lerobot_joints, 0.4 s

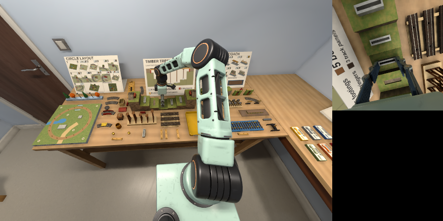R joints 10 58 35 82 -37 53 -54, 593 124 39, -1 0 -100, -100 0 1, 57. Torso joints 430. Base. Camera -5 130 699, 61 -4 -79, -6 -100 0
{"j1.pos": 9.5, "j2.pos": 57.8, "j3.pos": 34.9, "j4.pos": 82.2, "j5.pos": -37.5, "j6.pos": 52.5, "j7.pos": -53.6, "grip.pos": 42, "t1.pos": 430.2, "forward.pos": 0.0, "left.pos": 0.0, "turn_left.pos": 0.0}

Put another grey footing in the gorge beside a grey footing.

{"j1.pos": 9.4, "j2.pos": 58.0, "j3.pos": 34.8, "j4.pos": 82.2, "j5.pos": -37.6, "j6.pos": 52.3, "j7.pos": -53.5, "grip.pos": 39, "t1.pos": 430.1, "forward.pos": 0.0, "left.pos": -0.1, "turn_left.pos": 0.0}
